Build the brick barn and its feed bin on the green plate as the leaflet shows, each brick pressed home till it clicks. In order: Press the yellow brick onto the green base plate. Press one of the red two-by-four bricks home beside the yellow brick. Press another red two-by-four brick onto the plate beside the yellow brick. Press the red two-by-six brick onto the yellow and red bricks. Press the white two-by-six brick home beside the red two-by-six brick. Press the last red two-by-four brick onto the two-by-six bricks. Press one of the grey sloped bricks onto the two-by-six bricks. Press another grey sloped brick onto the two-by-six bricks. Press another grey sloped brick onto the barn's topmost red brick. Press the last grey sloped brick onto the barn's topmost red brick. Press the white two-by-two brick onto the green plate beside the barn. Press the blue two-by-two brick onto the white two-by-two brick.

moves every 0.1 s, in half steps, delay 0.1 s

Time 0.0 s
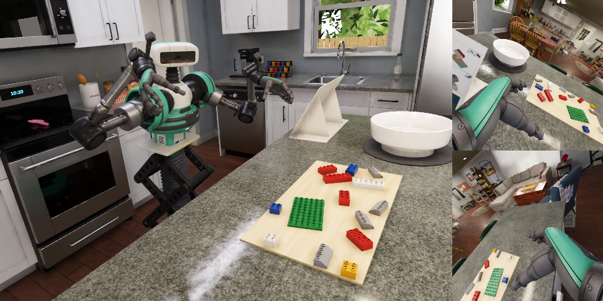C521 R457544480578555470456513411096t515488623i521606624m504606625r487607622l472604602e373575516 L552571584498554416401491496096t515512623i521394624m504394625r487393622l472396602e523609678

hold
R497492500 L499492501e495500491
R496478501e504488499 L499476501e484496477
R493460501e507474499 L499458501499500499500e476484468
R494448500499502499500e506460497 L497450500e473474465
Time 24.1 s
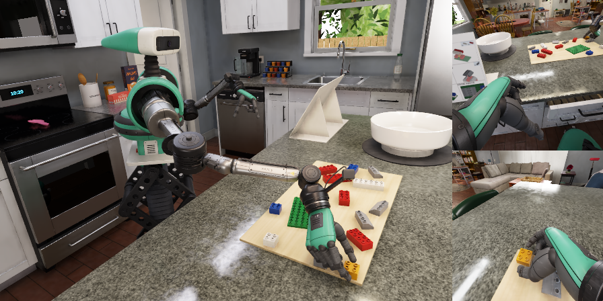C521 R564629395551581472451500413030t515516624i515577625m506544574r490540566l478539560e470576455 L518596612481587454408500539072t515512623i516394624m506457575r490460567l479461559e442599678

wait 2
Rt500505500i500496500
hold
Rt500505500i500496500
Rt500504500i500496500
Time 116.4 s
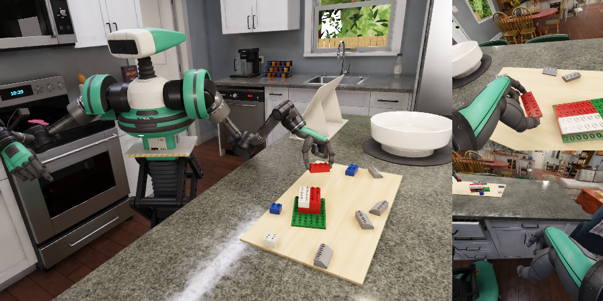C521 R355595475540587529559500419031t515515624i515579625m507544574r490540566l479539560e303589554 L570609488497591460400500506038t517489625i513418625m506455563r490458556l478459552e515616570

L458500416499524501500e520492463
L463506428497520500500t502456487r500499500l500499499e514494468
L471512442499516499500e508496476
L482514463500510500500
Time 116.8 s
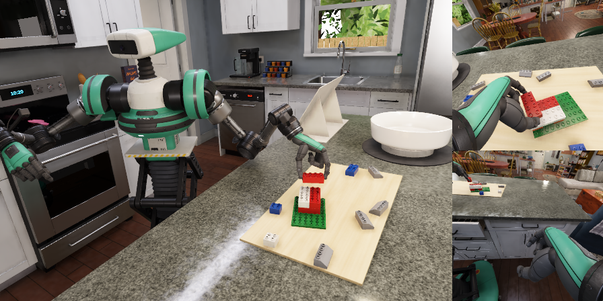C521 R355595475540587529559500419031t515515624i515579625m507544574r490540566l479539560e303590553 L560610470491591461403500522038t517489625i513418625m506455563r490458556l478459551e519614562

L491518484t501456487
L497516497499502501500
hold
L501502501
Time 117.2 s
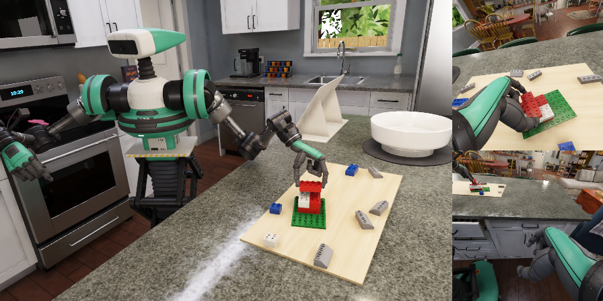C521 R355595475540587529559500419031t515515624i515579625m507544574r490540566l479539560e303589554 L557613465489591461404500527038t516489625i513418625m506455563r490457556l478458551e519614560

hold
hold
Lt501456487
hold
hold
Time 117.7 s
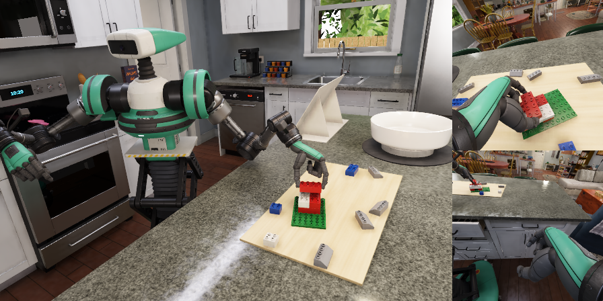C521 R355595475540587529559500419031t515515624i515579625m507544574r490540566l479539560e303589554 L558613465488591461404499527037t515489625i513418625m506455563r490457556l478458551e519615561

L499504501499502499500
L499510501496504498500
L499512501497504500500
L500510500
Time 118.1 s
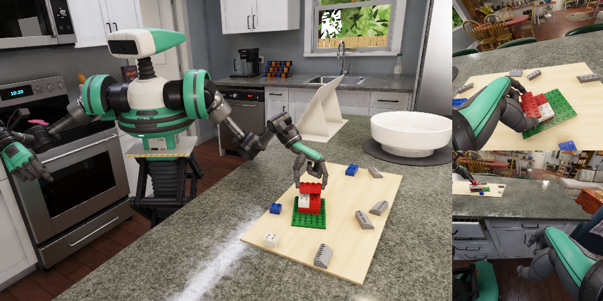C521 R355595475540587529559500419031t515515624i515579625m507544574r490540566l479539560e303589554 L557614465488591460404500529037t514489624i513417625m506455563r490457556l478458551e518615562

L500508500500502500500
L500506500
L500504500
L500506500
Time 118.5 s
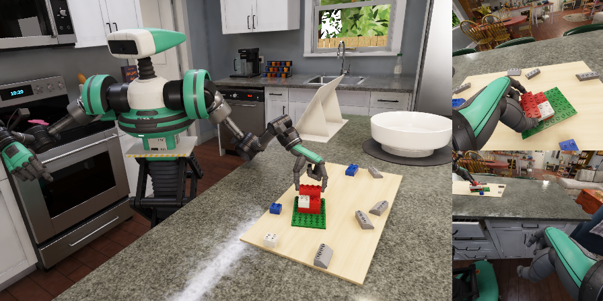C521 R355595475540587529559500419031t515515624i515579625m507544574r490540566l479539560e303589554 L557616465488591460405500530037t514489624i513417625m506455563r490457556l478458551e517616563

hold
hold
hold
L499502499501498499500
L500500497503496500500
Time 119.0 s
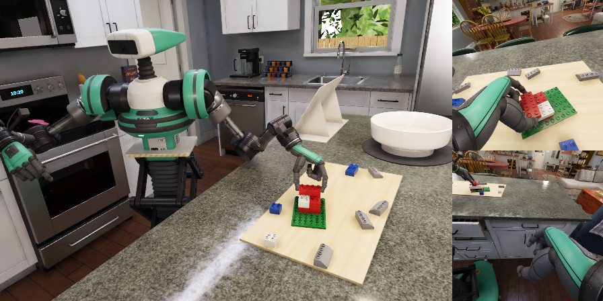C521 R355595475540587529559500419031t515515624i515579625m507544574r490540566l479539560e303589554 L557616465487591459405500530037t514489624i513417625m506455563r490457556l478458551e517616563

L500502497501496501500
L500502497501496501500
L499504499
hold
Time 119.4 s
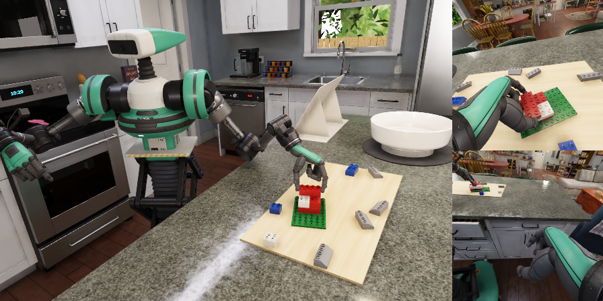C521 R355595475540587529559500419031t515515624i515579625m507544574r490540566l479539560e303589554 L557616465488591460404499528037t514489624i513417625m506455563r490457556l478458551e517616562

hold
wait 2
L500512500499500501500
L500520500497500503500
L500528500
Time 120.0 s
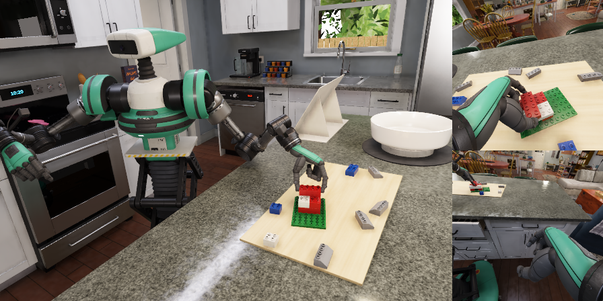C521 R355595475540587529559500419031t515515624i515579625m507544574r490540566l479539560e303589554 L557617465488591460404500527037t514489624i513417625m506455563r490457556l478458551e517616562

L501534499501500504500t502457487i507549483
L503538497504500507500t505456487i507547485
L503538497505500509500
L501536499504500504500
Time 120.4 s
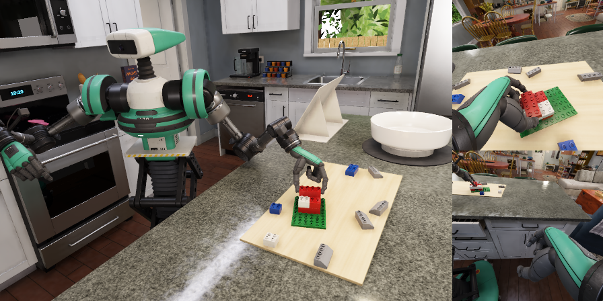C521 R354595476540587529559500419031t515515624i515579625m507544574r490540566l479539560e303589554 L557618466487590458404498527037t516488624i516417624m506455563r490457556l478458551e516617562

L500536497504500499500
L499536493502498493500
L496536490500498492500
L496534490502498493500
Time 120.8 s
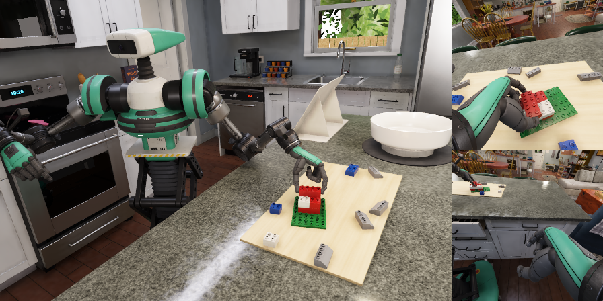C521 R354595476540587529559500419031t515515624i515579625m507544574r490540566l479539560e303589554 L557618465489590457404501528037t516488624i514416624m506455563r490457556l478458551e515617563

L500534492503498500500
L505534493505498509500
L504530496507498513500
L504522496e506496497
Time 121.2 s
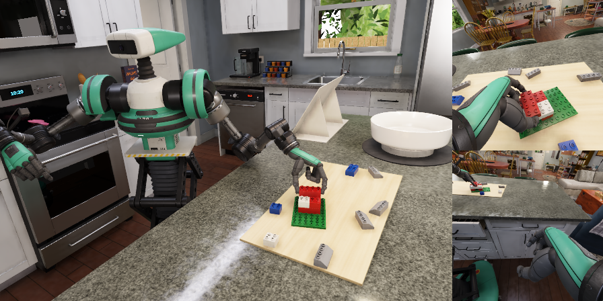C521 R354595476540587529559500419031t515515624i515579625m507544574r490540566l479539560e303589554 L557618465490590457404503528036t516487624i514416624m506455563r490457556l478458551e515617564

L503512497506498503500
L501504499
L501498499
hold
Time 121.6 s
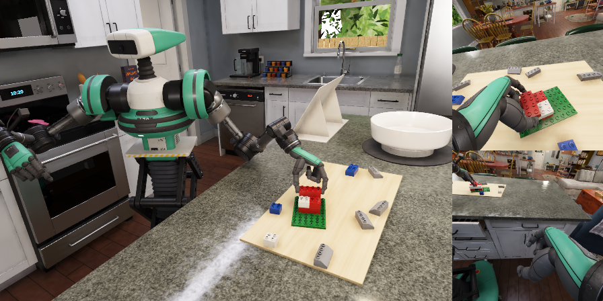C521 R354595475540587529559500419031t515515624i515579625m507544574r490540566l479539560e303590554 L557618465488590459404500528037t515487624i513416624m506455563r490457556l478458551e516616563

hold
L500500500
hold
hold
Lt502477496i504526497
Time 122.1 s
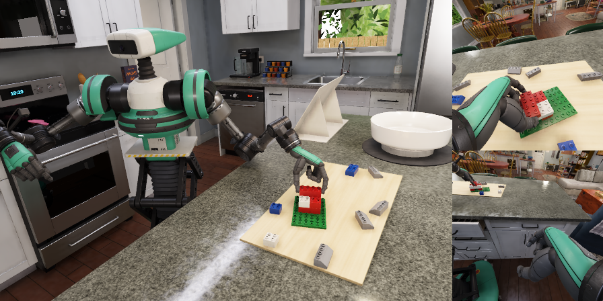C521 R355595475540587529559500419031t515515624i515579625m507544574r490540566l479539560e303589554 L557618465488590459404499527037t515487624i513416624m506455563r490457556l478458551e516616562

Lt500499500i500500501
Lt500501500i500499500
L500500500500500500500t500501500i499498500
Lt500501500
Lt500502500i500498500
Lt500509499i501493500m500501504r500501502l500502503
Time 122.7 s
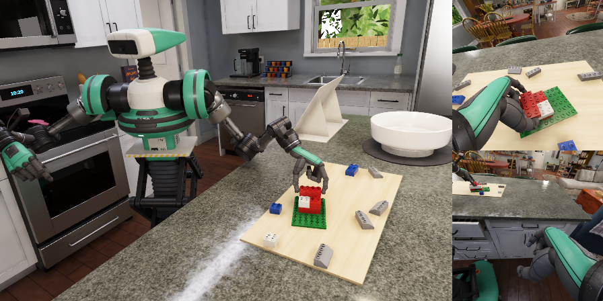C521 R355595475540587529559500419031t515515624i515579625m507544574r490540566l479539560e303589554 L557618465488591459404499527041t515491624i513413624m506455563r490457556l478458551e516616563

Lt500510500i501492501m500502507r500502506l500501503
Lt500506500i501496501m500502508l501502506
Li501501500m500500506r500501503l501500504
Lt500499500i501503500m500499504r500500502l500500503
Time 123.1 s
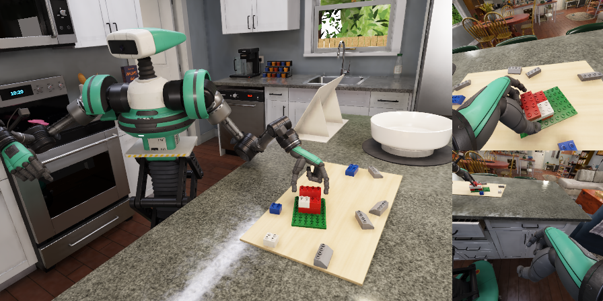C521 R355595475540587529559500419031t515515624i515579625m507544574r490540566l479539560e303589554 L557618465488590459404499527053t515499624i514406625m506457568r490459560l478459553e516616563

Lt500499500r500500502l500500502
Lm500500502
Lr500500502
Lr500500502l501500501
Lr500500502
Ll500501501
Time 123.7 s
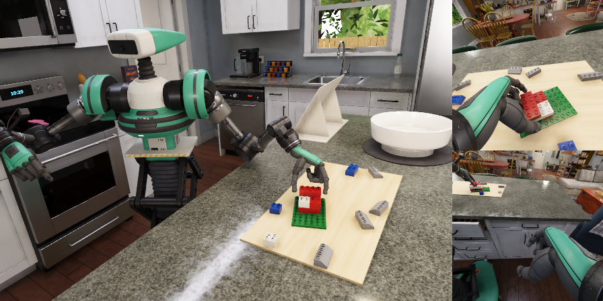C521 R355595475540587529559500419031t515515624i515579625m507544574r490540566l479539560e303589554 L557618465488590459404499527051t515499624i515408625m506457574r490460565l479460559e516616562

L500490500t500502500i500498500l500501501
L500470500
L513456499499492501500
L531456496497480500500
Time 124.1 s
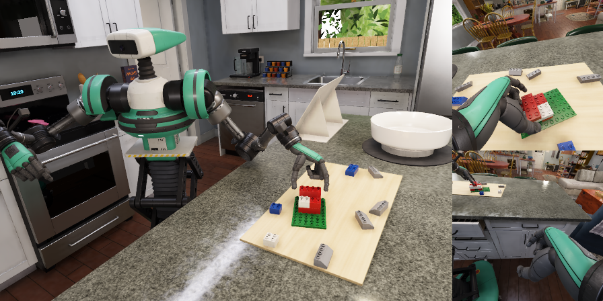C521 R355595475540587529559500419031t515515624i515579625m507544574r490540566l479539560e303589554 L557615465488590459404499527053t515500624i515407625m506457574r490460566l478461560e517616561

L548468493497470500500
L558484492497464500500
L563496491497462500500e518484470
L563502491497462500500e517482471
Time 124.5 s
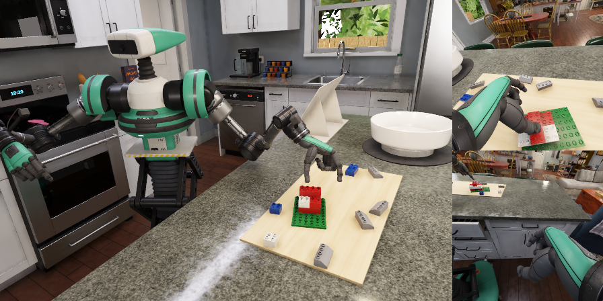C521 R355595475540587529559500419031t515515624i515579625m507544574r490540566l479539560e303589554 L568608463498589455400499504054t515500624i515407625m506457574r490460566l478461560e521613554

L560506491497462500500
L560508491497462500500
L561514490499462499500
L561514490497462497500
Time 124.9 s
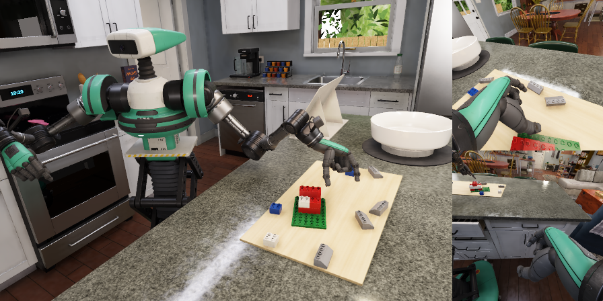C521 R355595475540587529559500419031t515515624i515579625m507544574r490540566l479539560e303589554 L582610461510589455403499476054t515501624i515407625m506457574r490460566l478461560e524609547

L561518490497462497500
L561520490496462498500
L560524491496464498500
L557526491499466499500e510468458
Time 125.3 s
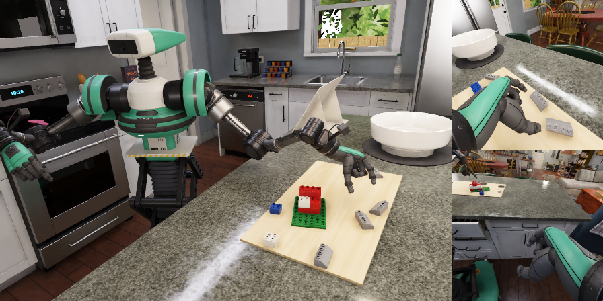C521 R355595475540587529559500419031t515515624i515579625m507544574r490540566l479539560e303589554 L596614459524587458413500450054t515501624i515407625m506457574r490460566l478461560e525605538

L550524492499468499500
L543520493499474499500
L530516494499480499500
L520510495499486499500
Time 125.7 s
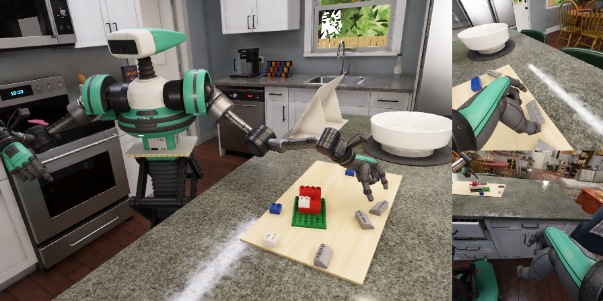C521 R355595475540587529559500419031t515515624i515579625m507544574r490540566l479539560e303589554 L607619457533587463426500433054t515501624i515407625m506457574r490460566l478461560e527598529

L511506498499492499500
hold
hold
hold
hold
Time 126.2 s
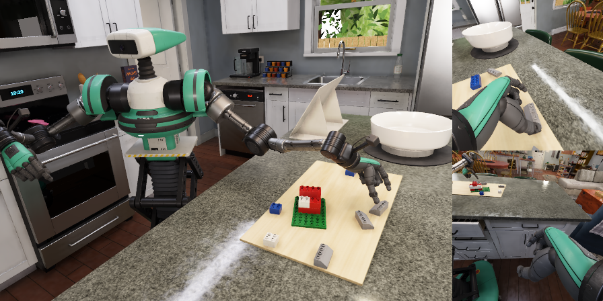C521 R355595475540587529559500419031t515515624i515579625m507544574r490540566l479539560e303589554 L609620457536586464429500429054t515501624i515407625m506457574r490460566l478461560e527595525

hold
L492510494
L483520488501502501500
L485530490
L493532495
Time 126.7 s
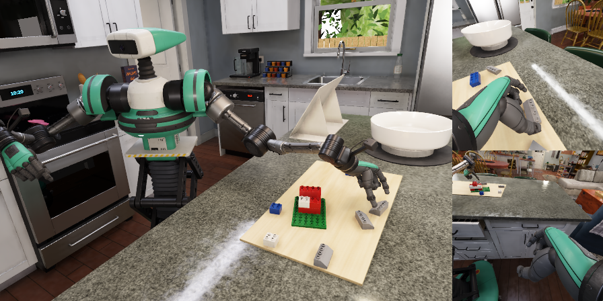C521 R355595475540587529559500419031t515515624i515579625m507544574r490540566l479539560e303589554 L607623455535587465429500430054t515501624i515407625m506457574r490460566l478461560e526596525

L499528499
L500520500
L500512500
hold
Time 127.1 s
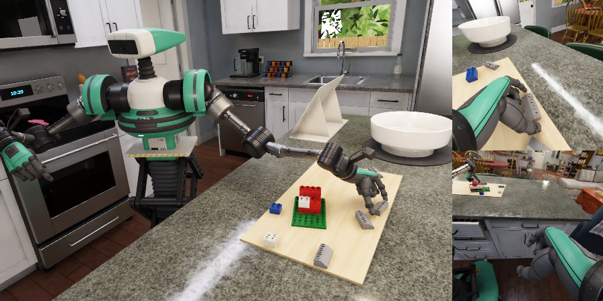C521 R355595475540587529559500419031t515515624i515579625m507544574r490540566l479539560e303589554 L606628455535587465429500430054t515501624i515407625m506457574r490460566l478461560e525598525

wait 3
Lt500497500i500504500
Lt500494500i500506500
Li500507500
Lt500494500i500507500
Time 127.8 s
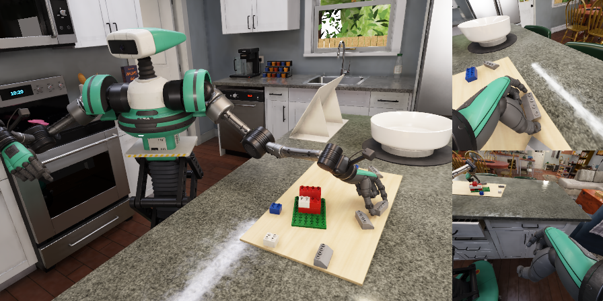C521 R355595475540587529559500419031t515515624i515579625m507544574r490540566l479539560e303589554 L606628455535587465429500430051t515499624i515409625m506457574r490460566l478461560e524598525

Lt500495500i500506500
Lt500495500i500506500
Lt501500500i500501500
Lt501483499i502517499m500500498r500500499l500500499
Lt502466494i503533493m500500497r500500497l501500497
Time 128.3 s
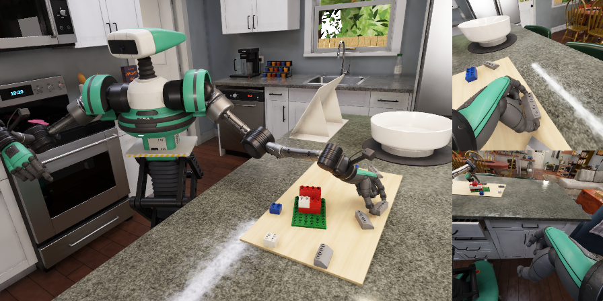C521 R355595475540587529559500419031t515515624i515579625m507544574r490540566l479539560e303589554 L606628455535587465429500430041t515493624i515417625m506457574r490460566l478461560e524598525

Lt503453488i505544486m500500497
Lm500500497r500500497l501499497
Lt504453486i505545484m500500497r500500497l501499497
L499496501i500546484m500500497
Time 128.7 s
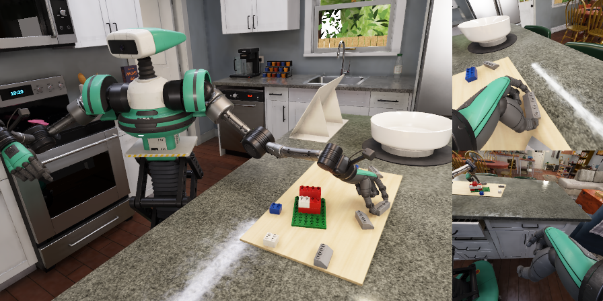C521 R355595475540587529559500419031t515515624i515579625m507544574r490540566l479539560e303589554 L606628455535587465429500430037t513490624i522418626m506456570r490460562l479460556e524598525

L499478501t508454487m500500497r500500497l500500498
L497456503500502500500
L484440509500512500500t506455487i506547484m500500497r500499497l500500498
L465436516500524500500
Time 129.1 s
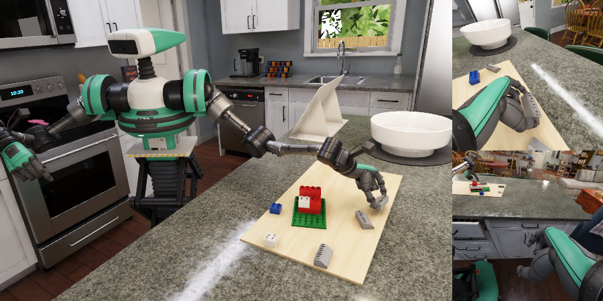C521 R355595475540587529559500419031t515515624i515579625m507544574r490540566l479539560e303589554 L606622455534587464428500431037t517489625i514417625m506456567r490460559l479460554e525597525

L451446524500532500500t503455486m500500497r500499498l500499498
L444460528500538500500e502536569
L442470529500540500500e499534569
L442472526500540500500m500499499r500499499l500499499e493530563
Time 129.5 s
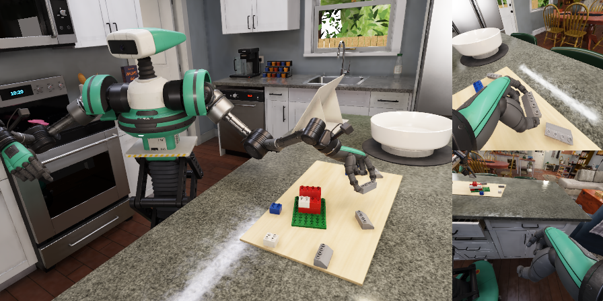C521 R355595475540587529559500419031t515515624i515579625m507544574r490540566l479539560e303589554 L595612460525587457413500451037t516489624i515417625m506456564r490459557l478459552e526604537

L441476527500540500500
L442480529500540500500
L442486529500540500500
L442492526500540500500
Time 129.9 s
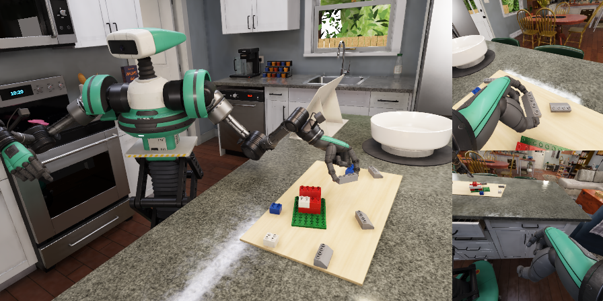C521 R355595475540587529559500419031t515515624i515579625m507544574r490540566l479539560e303589553 L582607466511587451403500478037t516489624i515417625m506455563r490458556l478458551e524610549

L442496526500540500500
L444500525500540500500e481516550
L445502523500540500500
L448506524501536501500t502456487r499499499
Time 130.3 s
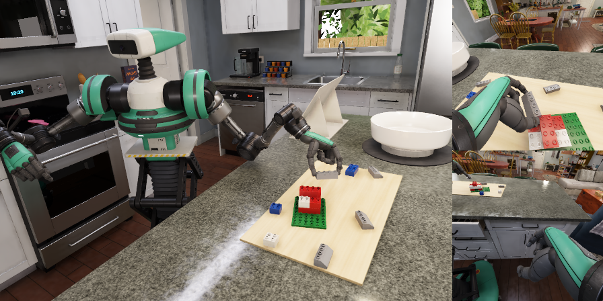C521 R355595475540587529559500419031t515515624i515579625m507544574r490540566l479539560e303590553 L569606471497587450400500507037t516489624i515417625m506455563r490458556l478458551e519615560

L460518518501528501500
L471532513500520500500
L484534506
L496528501499504501500
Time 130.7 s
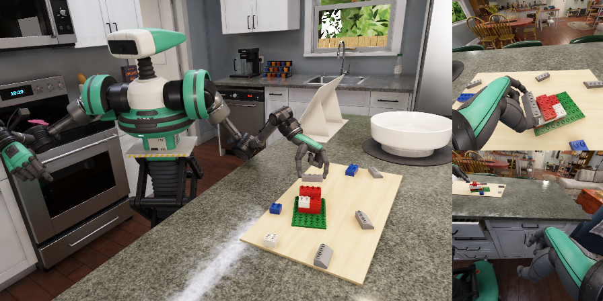C521 R355595475540587529559500419031t515515624i515579625m507544574r490540566l479539560e303590553 L561611475487587452403500526037t515489624i516417625m506455563r490457556l478458551e514617568

L500516500
hold
hold
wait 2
L499504493501498501500
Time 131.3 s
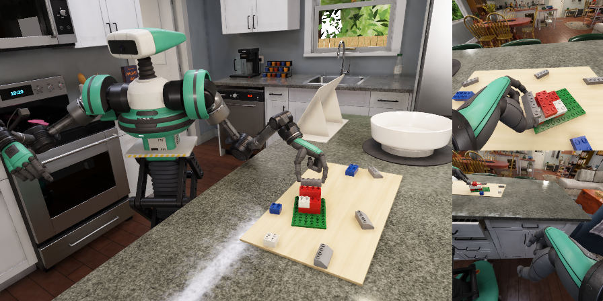C521 R355595475540587529559500419031t515515624i515579625m507544574r490540566l479539560e303590553 L560614475486586451404500527037t515489624i516417625m506455563r490457556l478458551e511619570

L496508487
L496510487500500503500
L497508491
L497506497
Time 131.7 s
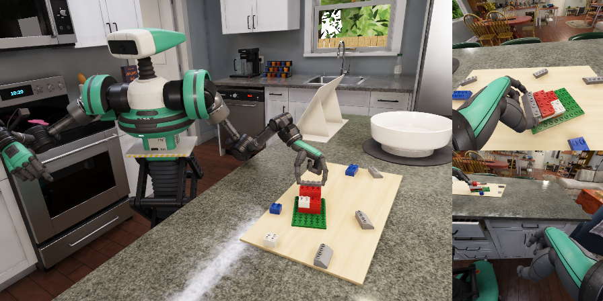C521 R355595475540587529559500419031t515515624i515579625m507544574r490540566l479539560e303590554 L560615473486586452403498526037t515489624i516417625m506455563r490457556l478458551e511619568

L497506500
L500506500
L500504500
L500504500
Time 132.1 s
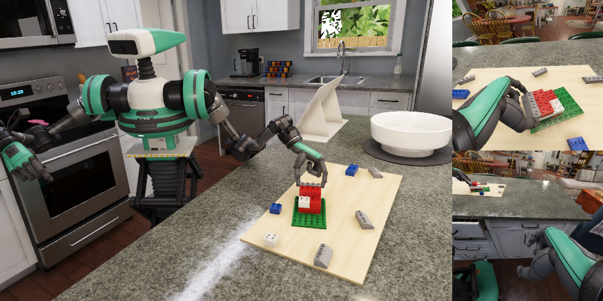C521 R355595475540587529559500419031t515515624i515579625m507544574r490540566l479539560e303590553 L559617473485586451403498526037t515489624i516417625m506455563r490457556l478458551e511619569

hold
hold
L500512500
L500520500
L499526499500500503500
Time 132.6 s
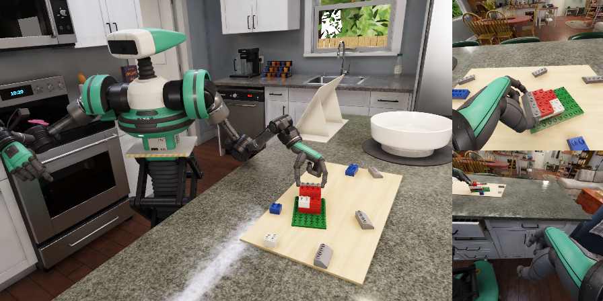C521 R355595475540587529559500419031t515515624i515579625m507544574r490540566l479539560e303590554 L559617473486586451403499526037t515489624i516417625m506455563r490457556l478458551e510619569

L500532497503500506500
L501536499505500509500t503456486
L503538500505500509500
L501534499504498504500
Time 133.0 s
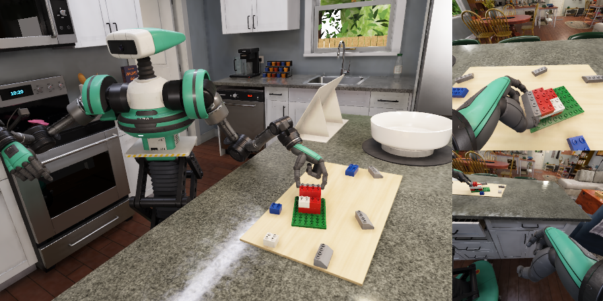C521 R354595476540587529559500419031t515515624i515579625m507544574r490540566l479539560e303589554 L559618473484585450404497526037t517488624i517416625m506455563r490457556l478458551e510620569

L500534497503498500500
L499534493502500493500e488502517
L499532490502500490500
L499532490503498494500
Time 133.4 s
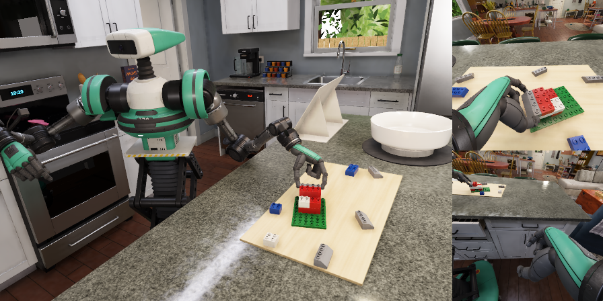C521 R354595476540587529559500419031t515515624i515579625m507544574r490540566l479539560e303589554 L559618473486585449403500526036t518487624i517415624m506455563r490457556l478458551e509620570

L502532490503498500500
L503532492504498507500
L506530495507498510500
L504520496
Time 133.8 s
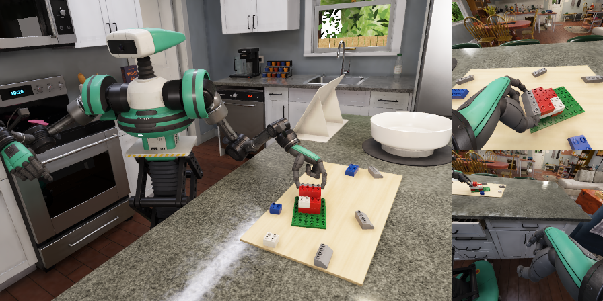C521 R354595476540587529559500419031t515515624i515579625m507544574r490540566l479539560e303589554 L559618473487585449404501527036t518486624i517415624m506455563r490457556l478458551e509620571

L504512496
L504504496
L503500497
L503500497
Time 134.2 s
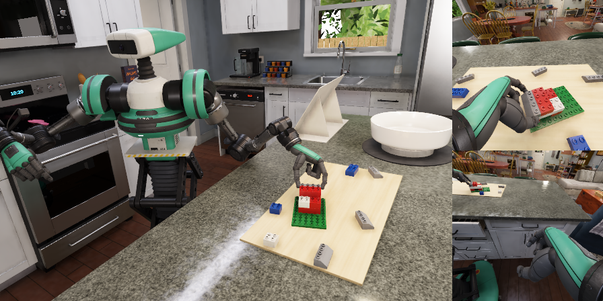C521 R354595475540587529559500419031t515515624i515579625m507544574r490540566l479539560e303589554 L559618473486586451403499526036t517486624i517415624m506455563r490457556l478458551e510619570

L501500499500500500500
hold
hold
Lt502477496i502526497
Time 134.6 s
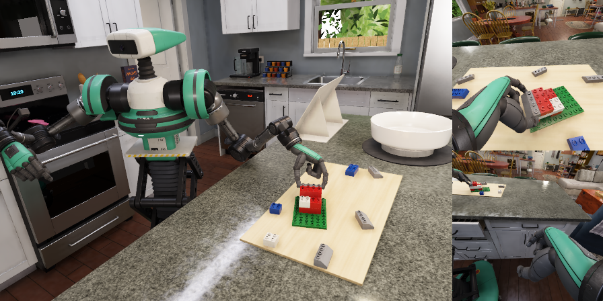C521 R355595475540587529559500419031t515515624i515579625m507544574r490540566l479539560e303589554 L559618473486586451403499526036t516486624i516415624m506455563r490457556l478458551e510619569

Lt500501500i500501500
Li500499500
L500498500t500501500i500498500
Li500498500
